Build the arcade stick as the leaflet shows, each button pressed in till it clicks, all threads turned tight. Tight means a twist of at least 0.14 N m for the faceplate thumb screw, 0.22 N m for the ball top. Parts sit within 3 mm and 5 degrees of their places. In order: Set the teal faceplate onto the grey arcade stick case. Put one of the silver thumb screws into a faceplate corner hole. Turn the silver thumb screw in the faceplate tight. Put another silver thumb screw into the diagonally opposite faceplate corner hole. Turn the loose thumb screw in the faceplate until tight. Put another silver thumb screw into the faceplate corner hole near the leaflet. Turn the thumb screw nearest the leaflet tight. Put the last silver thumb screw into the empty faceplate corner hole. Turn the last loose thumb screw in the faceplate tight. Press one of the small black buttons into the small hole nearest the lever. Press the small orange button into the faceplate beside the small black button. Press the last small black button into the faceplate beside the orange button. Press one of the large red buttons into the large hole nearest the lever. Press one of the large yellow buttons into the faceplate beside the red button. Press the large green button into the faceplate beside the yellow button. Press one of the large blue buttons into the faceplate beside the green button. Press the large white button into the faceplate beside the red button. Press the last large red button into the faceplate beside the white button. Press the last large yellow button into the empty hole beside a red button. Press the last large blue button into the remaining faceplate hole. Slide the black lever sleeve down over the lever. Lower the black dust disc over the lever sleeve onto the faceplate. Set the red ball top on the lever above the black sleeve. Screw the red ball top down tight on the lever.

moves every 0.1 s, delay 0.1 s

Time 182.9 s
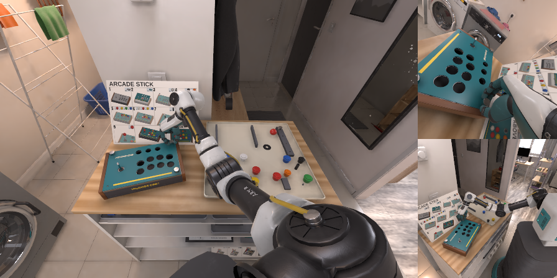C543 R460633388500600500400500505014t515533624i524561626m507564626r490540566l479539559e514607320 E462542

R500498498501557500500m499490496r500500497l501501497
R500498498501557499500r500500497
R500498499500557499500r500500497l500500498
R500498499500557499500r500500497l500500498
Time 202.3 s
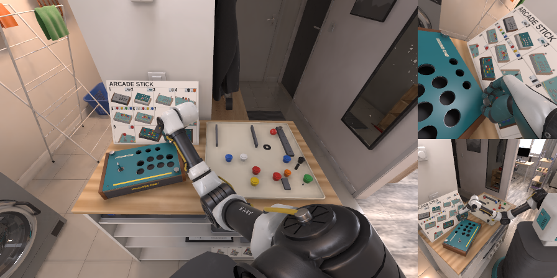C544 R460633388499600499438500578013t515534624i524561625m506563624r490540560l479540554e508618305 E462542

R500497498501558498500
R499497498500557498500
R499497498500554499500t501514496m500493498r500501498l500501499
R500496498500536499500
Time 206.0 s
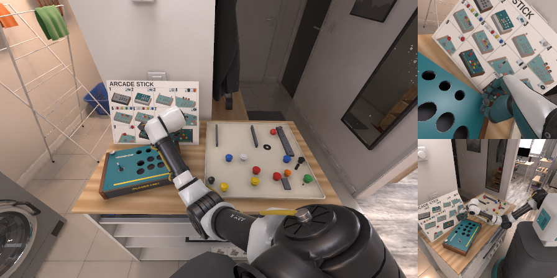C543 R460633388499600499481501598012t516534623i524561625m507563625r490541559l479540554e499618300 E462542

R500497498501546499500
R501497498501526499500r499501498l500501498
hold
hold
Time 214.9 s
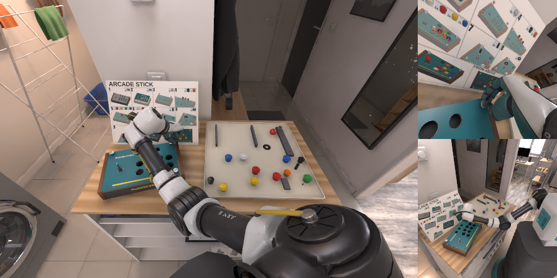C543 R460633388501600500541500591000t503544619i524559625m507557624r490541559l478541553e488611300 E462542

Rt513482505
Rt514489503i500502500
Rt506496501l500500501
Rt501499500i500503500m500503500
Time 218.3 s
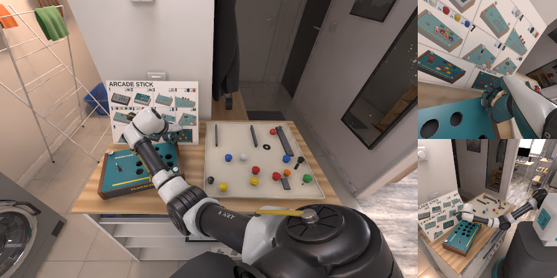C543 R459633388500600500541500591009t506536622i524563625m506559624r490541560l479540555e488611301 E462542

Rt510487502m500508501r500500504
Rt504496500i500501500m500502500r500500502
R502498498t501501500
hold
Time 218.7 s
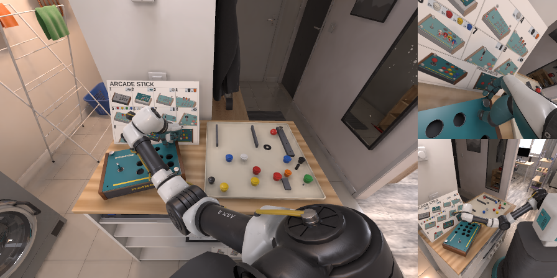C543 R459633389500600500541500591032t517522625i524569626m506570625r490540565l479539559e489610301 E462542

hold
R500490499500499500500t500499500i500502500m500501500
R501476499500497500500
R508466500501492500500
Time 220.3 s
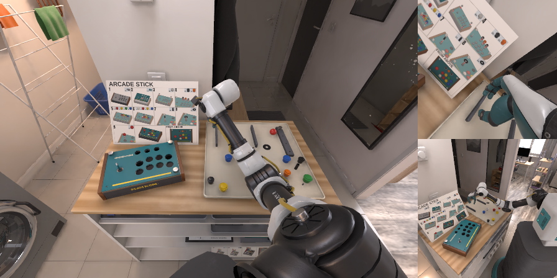C543 R508617405501600500473501596032t515523625i524571625m506570625r490540566l479539559e543610319 E462542

R543511531500483501500
R539517532500483501500
R535524531501483501500
R525528524501485500500
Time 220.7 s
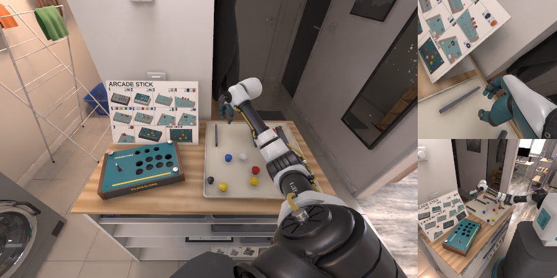C543 R524623418500600499451501587032t515523625i524571625m506570625r490540566l479539559e557600324 E462542

R515527514501488500500
R505520506501492500500
hold
R500501499
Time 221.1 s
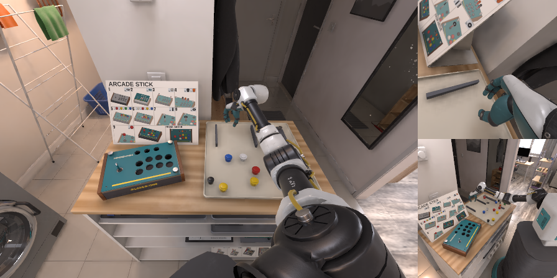C544 R530633423500600500439500579032t515523625i524571625m506570625r490540566l479539559e555596326 E462542

R500499498500500500500
R500499498
R499498498
hold
B499496498
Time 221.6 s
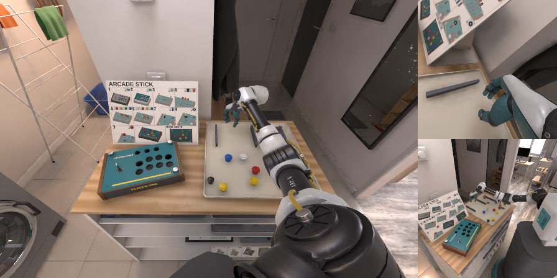C544 R530633423500600500439500579032t515523625i524571625m506570625r490540566l479539559e555596327 E462542

B497489494
B495480490
B493473486
B490467482
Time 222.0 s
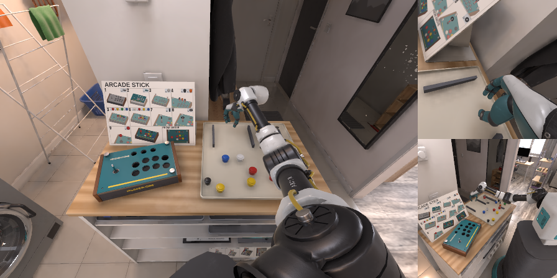C543 R531633424500600500439500579032t515523625i524571625m506570625r490540566l479539559e556596327 E462542

B489463480
B489461479
B489460478
B489462479
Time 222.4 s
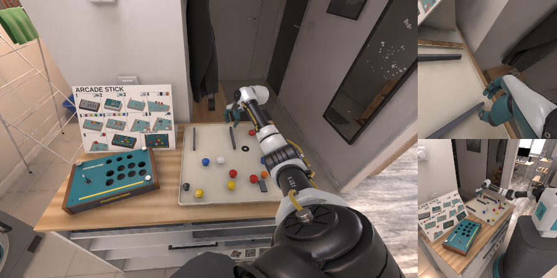C544 R530633424500600500439500579032t515523625i524571625m506570625r490540566l479539559e555596327 E462542

B489464480
B491469483
B493474486
B495481490
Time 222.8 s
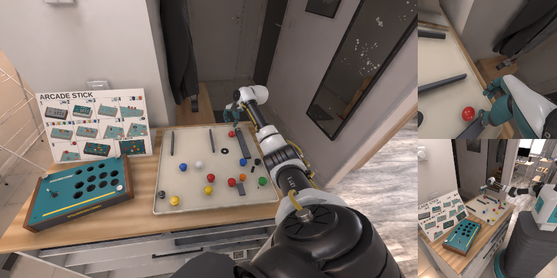C544 R529633423500600500439500579032t515523625i524571625m506570625r490540566l479539559e554597326 E462542

B497489494
hold
hold
hold
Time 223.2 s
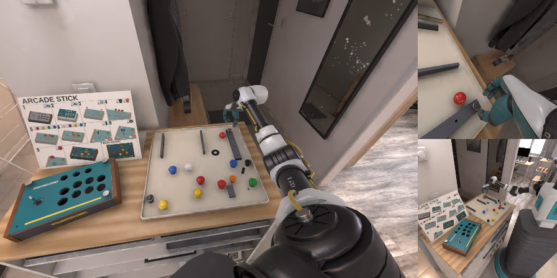C544 R529633423500600500439500579032t515523625i524571625m506570625r490540566l479539559e554597326 E462542

hold
hold
hold
hold
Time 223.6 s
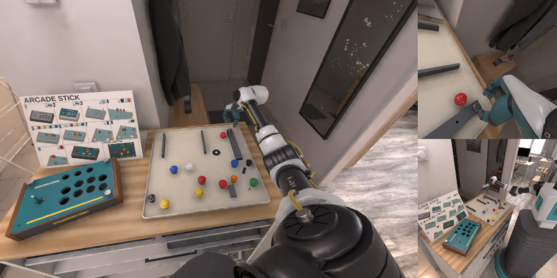C544 R530633423500600500439500579032t515523625i524571625m506570625r490540566l479539559e555596327 E462542

hold
R499509495
R498520493
R498524494
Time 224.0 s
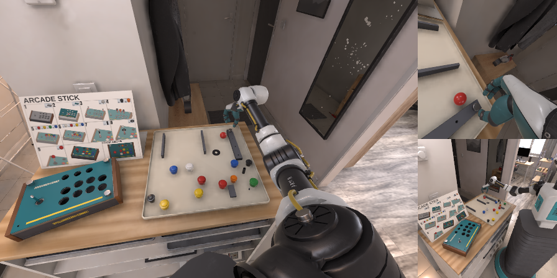C544 R530634423500600500439500579032t515523625i524571625m506570625r490540566l479539559e555597326 E462542

R499518497
R500513498
R500509498
R500504498
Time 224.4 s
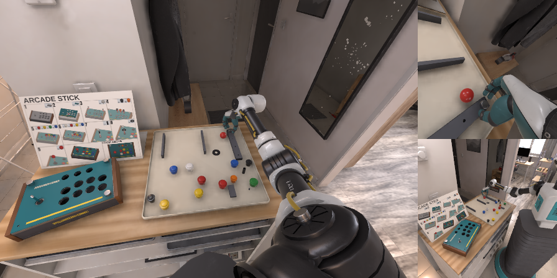C544 R529643422500600499439500579032t515523625i524571625m506570625r490540566l479539559e554600325 E462542

hold
hold
Rt500507500i500494500m500494500
Rt500503500i500498500m500499500
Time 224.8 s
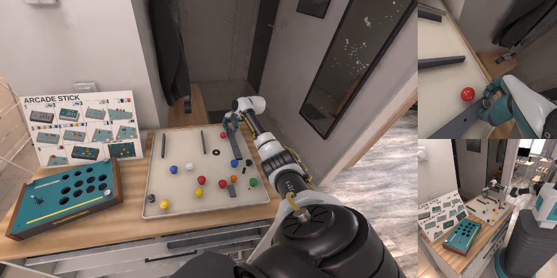C543 R530644422500600500439500579032t515523625i524571625m506570625r490540566l479539559e554600325 E462542

Rt500508498i499497499m500497499r500500499l500500499
Rt501514497i499495499m500495498r500500497l501500497
Rt501517496i499493499m500492498
Rt501512497r500500497
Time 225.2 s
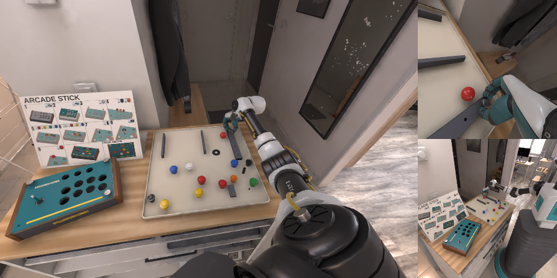C543 R530644422500600500439500579021t515530623i523566625m506566625r490540565l479539559e554600325 E462542

Rt501510497i499495499r500500497l501500498
Rt501510497i499494498m500495498l500500498
Rr500500497l500500498
Rr500500497l500500498
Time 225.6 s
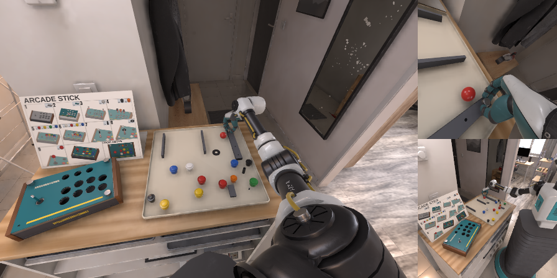C543 R530644422500600500439500579015t516534623i523564625m506563624r490540561l479539555e554600325 E462542

Rl500501498
Ri499495499r500501497l500501498
R500497499
R500492499
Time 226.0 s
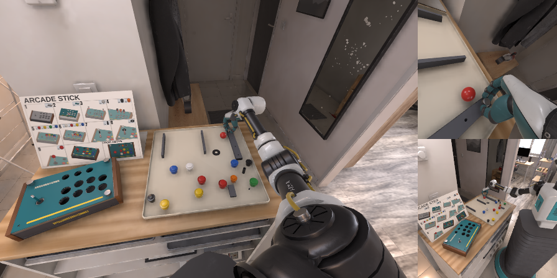C543 R530644422500600500439500579015t516533623i524564625m507563624r490540558l479540553e554600325 E462542

R500486499t501511497r499501499l500501499
R499480499t500509498i500498499m499495499
R496474496501496500500t500506498i500499499m499496499r499501499l500501499
R490470493500489500500r500502499l500501499
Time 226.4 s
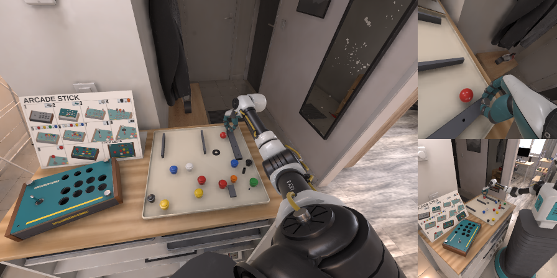C544 R530640422500600500439500579014t516534623i523563625m506563624r490542557l478541552e555599325 E462542

R480469488500483500500i500498500
R470472483500481500500
R461478477500480500500
R455483474500480500500
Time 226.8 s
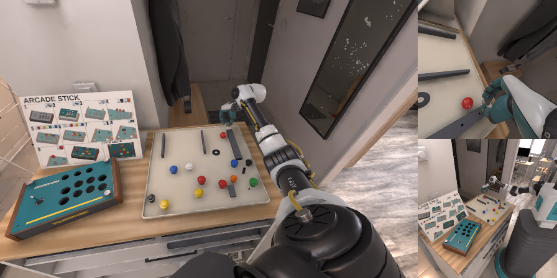C544 R523630418500600500425500566014t516534623i524563625m506563625r490543556l478542551e555597327 E462542

R451486472500480501500t499508498i499497499m500494498
R450488471499481500500t500509498i499496499
R449491471499481500500t499508498i499497499
R449493471500481500500t499506499i500498500m500496499
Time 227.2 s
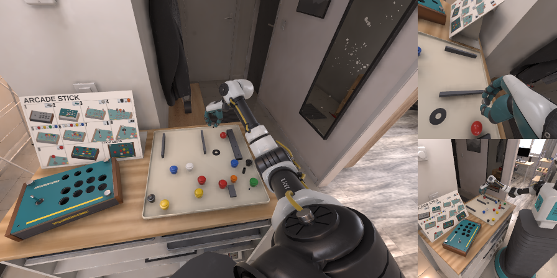C544 R504624408500600500410500544014t516534623i523562625m506563625r490543556l478542551e548600327 E462542

R449495471500481500500
R450497471500482500500
R451499472499481500500t500508498i500497499m500494498
R453501473499480500500
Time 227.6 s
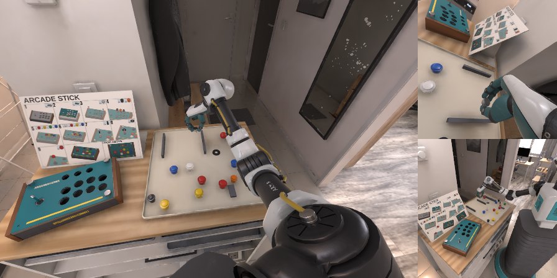C544 R485623398500600500402500519014t515534624i524562625m506563625r490543556l478542551e534603326 E462542

R458505476500480501500
R468509481500482501500
R481508488500486500500
R492504493
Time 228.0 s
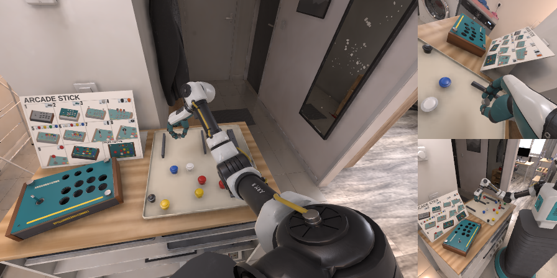C543 R469626389500600500400500493013t515534624i524562625m506563625r490543556l478542551e520604324 E462542

hold
hold
R500498499
B500501501
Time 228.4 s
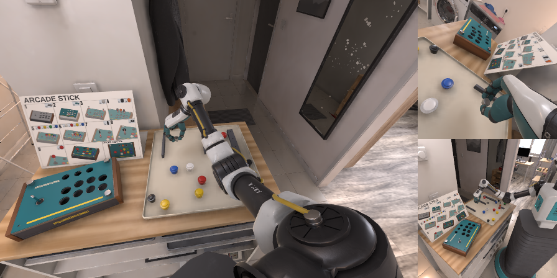C544 R466627387500600500401500487013t515534624i524562625m506563625r490543556l478542551e518604324 E462542

B499506507
B498516520
B497528535
B496539548
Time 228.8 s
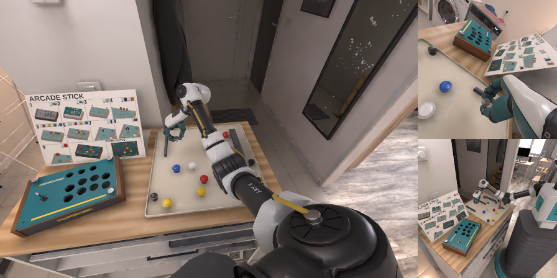C544 R466627387500600500401500487013t515534624i524562625m506563625r490543556l478542551e516603323 E462542

B494548560
B493554568
B492558573
B491559575
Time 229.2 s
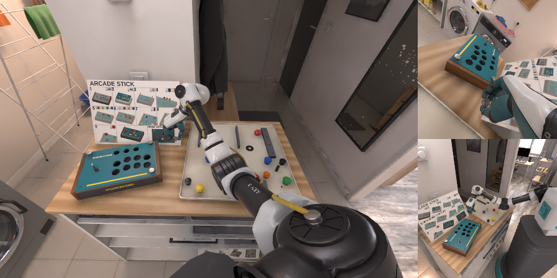C544 R466627387500600500401500487013t515534624i524562625m506563625r490543556l478542551e517604323 E462542

B491558574
B492554569
B494549562
B495540551
